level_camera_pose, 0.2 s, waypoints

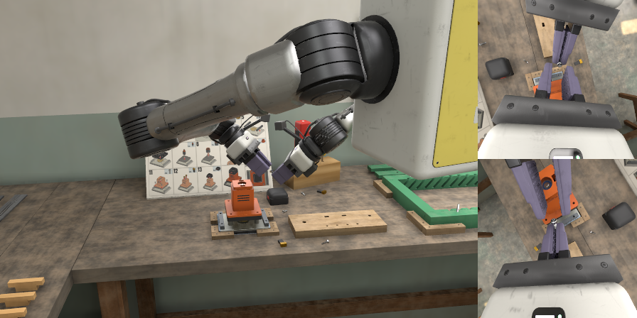R 100 411 1054, -68 71 19, 27 0 96, 2. L 55 390 1068, 68 71 -20, -28 0 -96, 20. Base. Camera 564, -1 32 95, 100 2 0
R525603513432571519527500596002 L514598517568571480472500404020 B500500500

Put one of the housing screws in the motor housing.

R525603513432571519528500596000 L515599517568571481473501404020
